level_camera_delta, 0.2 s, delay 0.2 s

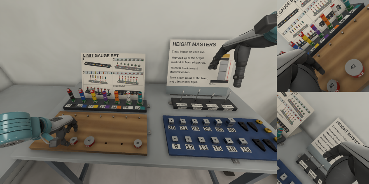R 273 161 320, 0 100 0, -5 0 100, 96, tips 15 -12 123, 21 106 124, 4 106 125. L -281 421 263, 0 100 0, -5 0 -100, 31, tips 15 -15 124, 15 -79 126, 6 -43 74. Base. Camera 464, 0 59 81, 100 0 0

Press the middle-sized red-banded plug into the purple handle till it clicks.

R500500500 L500522500500500500489t500493500i500510500m500500500 B500500500
